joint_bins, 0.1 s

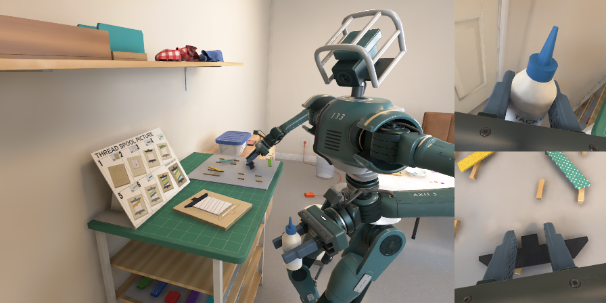R joints 84 121 -119 126 -143 19 43, 310 -496 46, 71 -7 -70, -10 -100 1, 34. L joints 88 111 -111 139 0 -37 -94, 404 427 172, 92 14 -38, 15 -99 0, 38. Torso joints 424. Base. Camera 574 898 550, -10 -95 -31, -99 10 0

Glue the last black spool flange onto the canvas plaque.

132 127 123 127 124 128 130 78 128 128 128 128 128 128 128 66 128 128 128 128
